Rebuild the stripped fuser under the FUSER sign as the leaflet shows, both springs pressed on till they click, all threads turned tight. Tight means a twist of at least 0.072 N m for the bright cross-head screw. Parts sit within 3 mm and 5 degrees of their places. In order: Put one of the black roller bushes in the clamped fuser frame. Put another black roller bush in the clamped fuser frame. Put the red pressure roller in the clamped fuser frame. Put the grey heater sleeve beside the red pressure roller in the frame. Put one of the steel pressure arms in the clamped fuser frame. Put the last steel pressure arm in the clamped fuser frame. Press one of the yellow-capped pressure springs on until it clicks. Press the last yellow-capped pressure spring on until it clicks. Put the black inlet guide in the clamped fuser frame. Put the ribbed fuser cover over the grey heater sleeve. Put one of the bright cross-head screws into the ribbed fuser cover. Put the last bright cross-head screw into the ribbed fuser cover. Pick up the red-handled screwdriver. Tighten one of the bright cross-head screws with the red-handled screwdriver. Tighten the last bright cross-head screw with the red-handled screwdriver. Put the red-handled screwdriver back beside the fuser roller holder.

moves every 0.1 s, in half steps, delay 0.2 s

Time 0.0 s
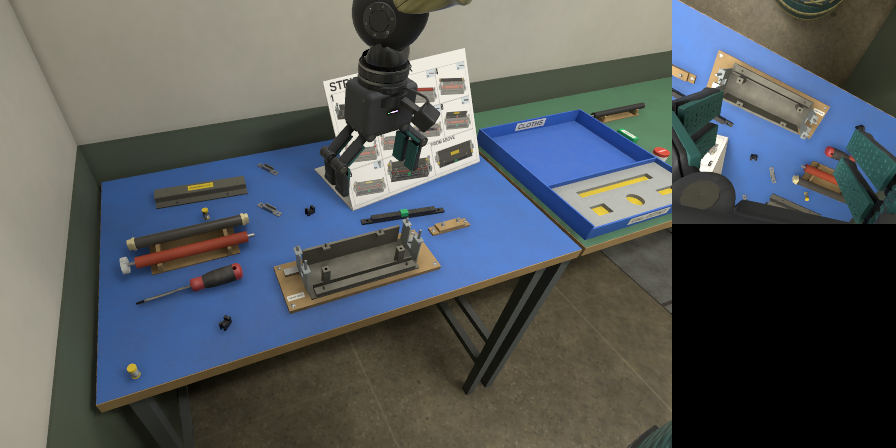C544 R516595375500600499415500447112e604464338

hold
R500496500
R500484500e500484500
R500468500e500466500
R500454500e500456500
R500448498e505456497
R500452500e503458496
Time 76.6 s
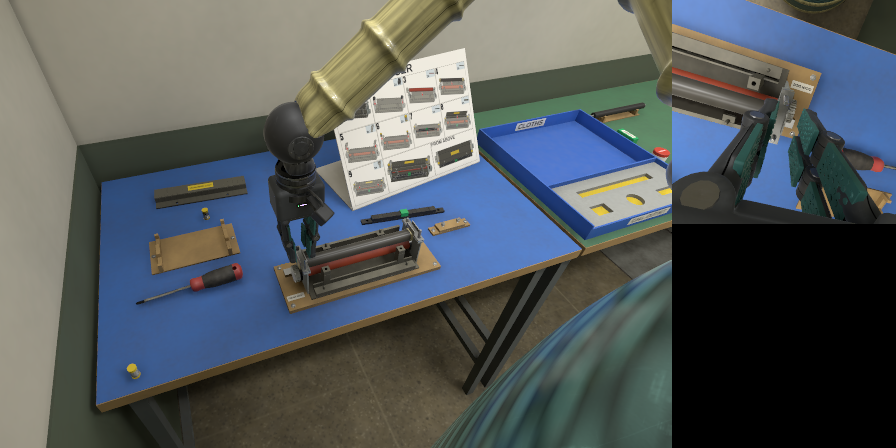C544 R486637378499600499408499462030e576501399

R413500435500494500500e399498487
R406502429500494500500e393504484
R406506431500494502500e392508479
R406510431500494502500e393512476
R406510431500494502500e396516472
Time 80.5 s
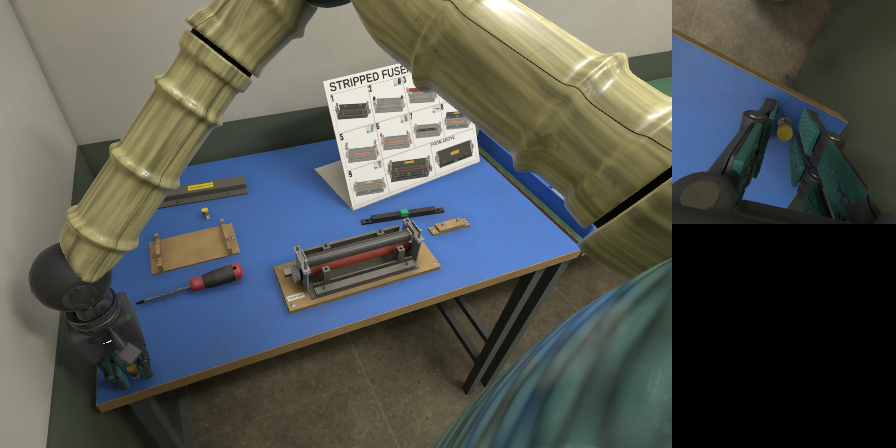C544 R422660330500600499415500447013e498521377

hold
R502484500
R505466503500502500500
R525444516500504500500e538460514
R549432529500504498500e564448528
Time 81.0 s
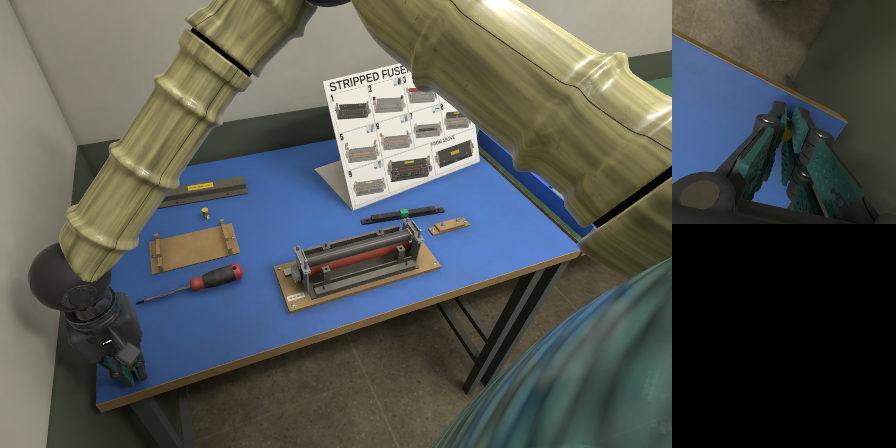C544 R422658330500600499415500447008e498520377

R570432545500506500500e583444534
R585442554500506500500e595444536
R594454558498506498500e602454538
R598462559498506498500e605462536
R599470562500506498500e608470533
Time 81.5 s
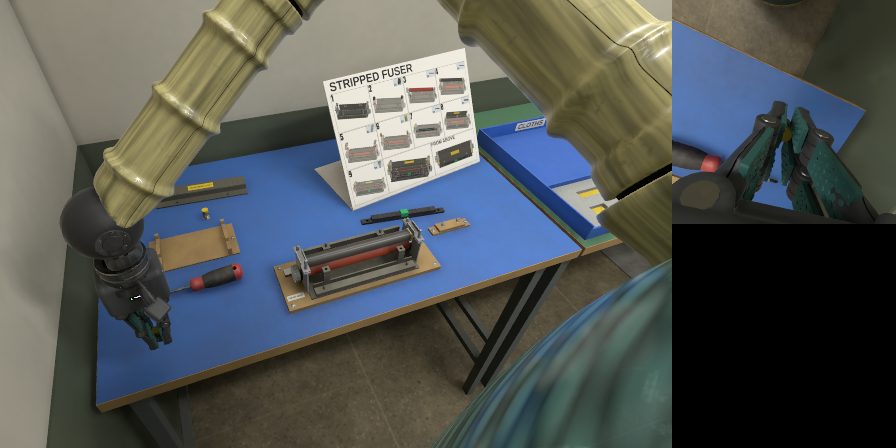C544 R436642339499600500413499451007e516506384

R601472564500506498500e612472530
R599478562500506498500e611478525
R601482562500506498500e614484522
R603486564500506498500e619490519
R601490562500506498500e618494514
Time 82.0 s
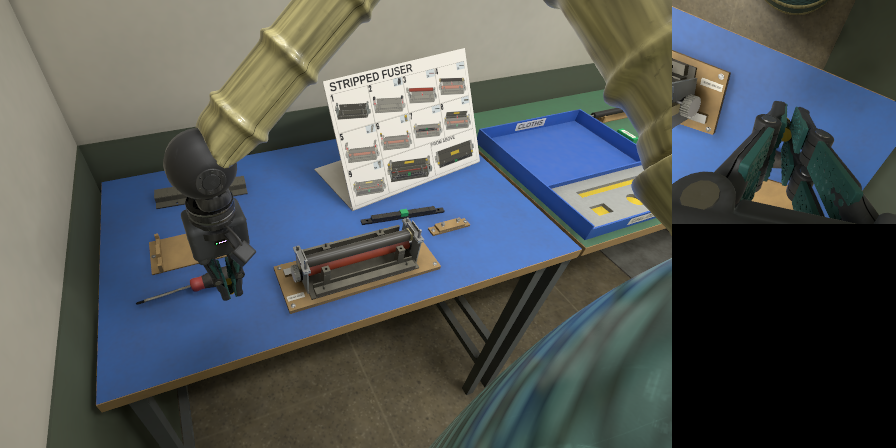C544 R462633356499600500410499456007e547498393

R591496554500508498500e602498509
R571502543500506498500e578504506
R543510527500504498500
R521514515
R507510506
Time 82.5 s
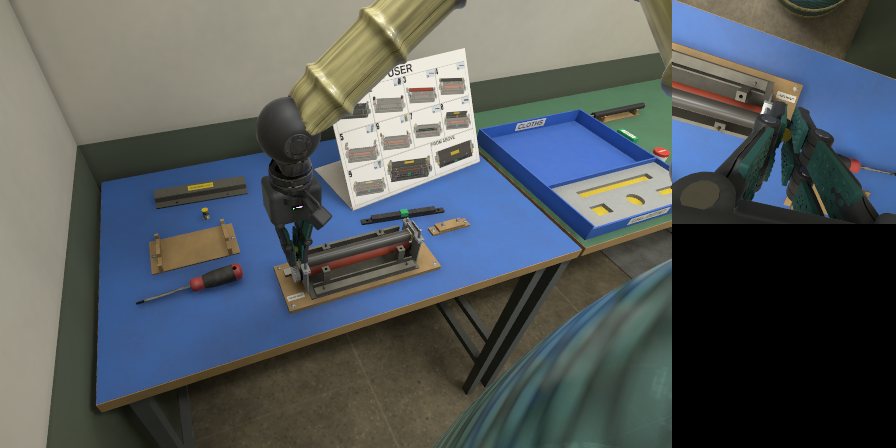C544 R487631372499600499408499461007e576497397

hold
hold
hold
R500506500
R500514500
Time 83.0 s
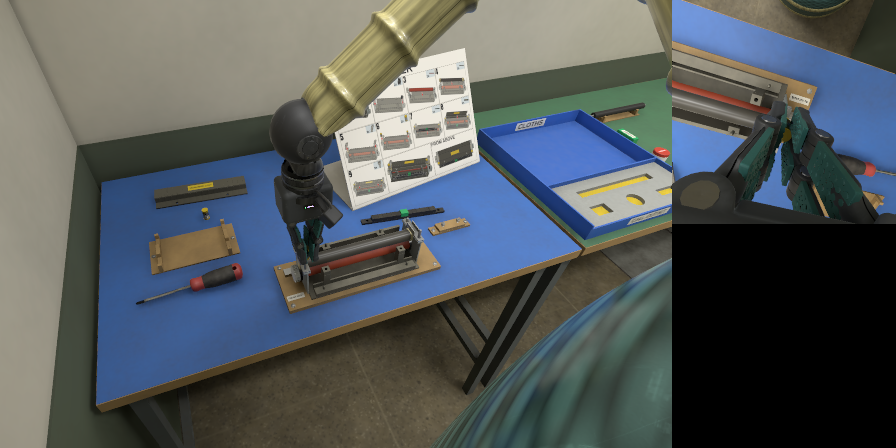C544 R490633374500600500407500462007e578497397

R500520500
R498522500
R500522498
R500520498e492514507
hold
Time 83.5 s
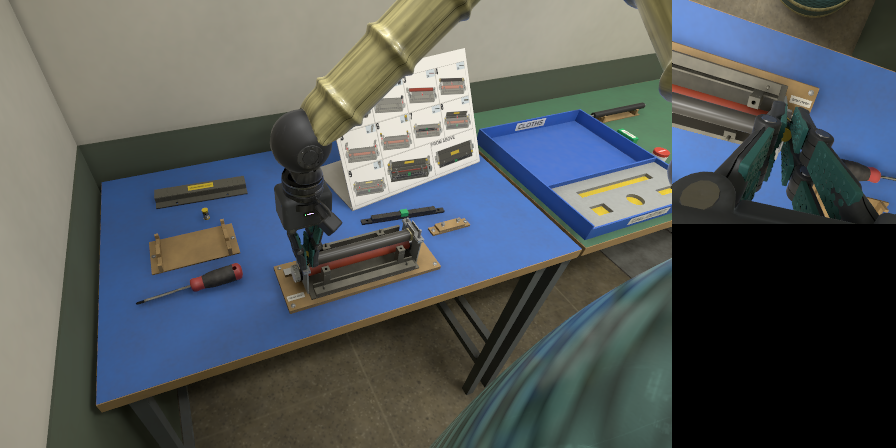C544 R490638374500600500407500462007e576499398

R500502500
hold
hold
hold
R500504500
R500508498
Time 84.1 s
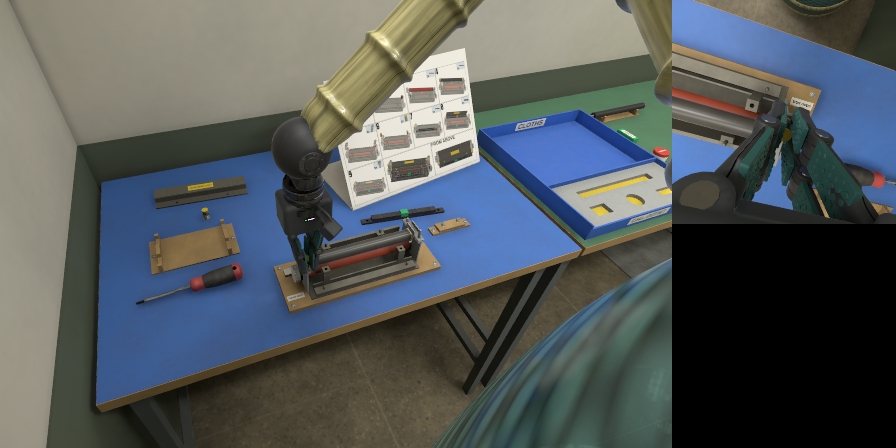C544 R490640374500600500407500462007e575501399

R500512498
R500518498
hold
R500516500
R500510500
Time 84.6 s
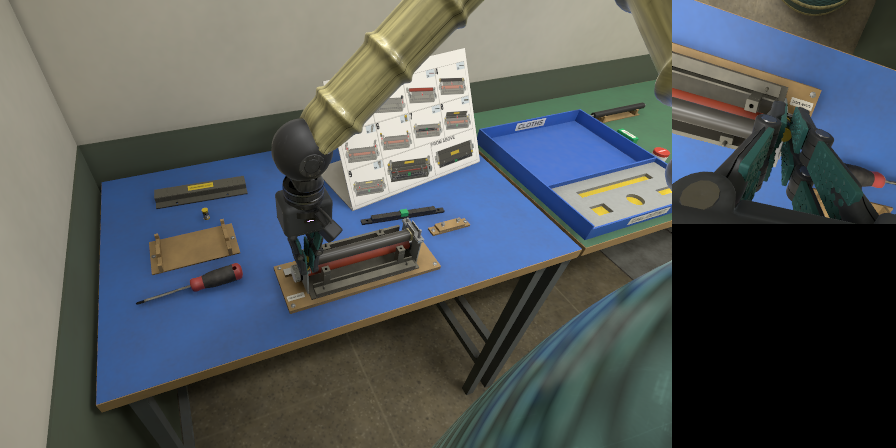C544 R490640374500600500407500462007e574501399

R500502500
R500496500
R500492500
R500490500
hold
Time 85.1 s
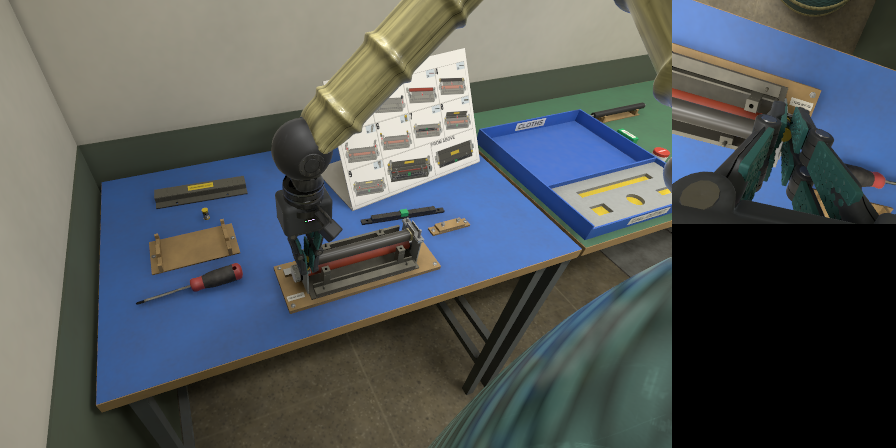C544 R490640374500600499407499462007e574501399

hold
R500494500500500498515
R500498500e502504502
hold
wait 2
R498500498
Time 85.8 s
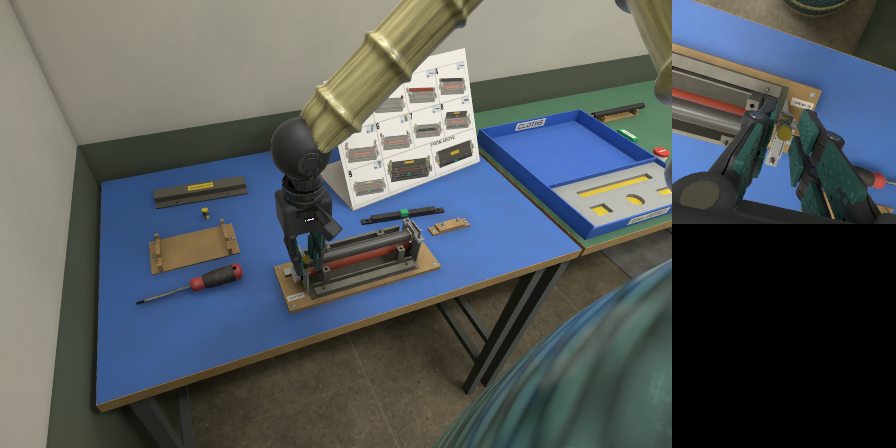C544 R490640374500600500407500462023e575501399

hold
hold
hold
R500486500
R498474500500500500511
